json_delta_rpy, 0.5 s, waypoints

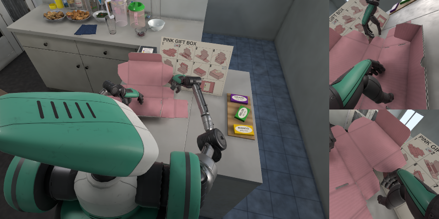R 731 -173 850, 18 11 -98, 84 49 21, 30, tips 15 24 124, 21 70 126, 4 69 125, -12 70 122, -28 72 109. L 603 55 817, 2 0 -100, -66 75 -1, 70, tips 15 -4 124, 21 -89 125, 4 -89 125, -13 -90 122, -28 -92 108. Base. Camera -132 -155 1672, 64 3 -76, 7 -100 2

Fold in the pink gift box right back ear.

{"right": {"position": {"x": -58.1, "y": 22.5, "z": 13.6}, "rotation": {"roll": -3.2, "pitch": -0.2, "yaw": 5.4}, "grip": 0.32, "thumb": {"thumb_x": 0.0, "thumb_y": -0.2, "thumb_z": 0.0}, "index": {"index_x": 0.0, "index_y": 0.2, "index_z": 0.2}, "little": {"little_x": 0.0, "little_y": 0.0, "little_z": 0.1}}, "left": {"position": {"x": -0.7, "y": 1.1, "z": -7.6}, "rotation": {"roll": -0.1, "pitch": 0.3, "yaw": 0.2}, "thumb": {"thumb_x": 2.5, "thumb_y": -1.1, "thumb_z": 0.4}, "index": {"index_x": -0.1, "index_y": 0.7, "index_z": -0.1}, "middle": {"middle_x": 0.0, "middle_y": -0.8, "middle_z": -0.1}, "ring": {"ring_x": 0.0, "ring_y": -0.2, "ring_z": 0.0}, "little": {"little_x": 0.1, "little_y": 0.0, "little_z": 0.2}}, "base": {"forward": 0.2, "left": -0.3, "turn_left": 0.0}}
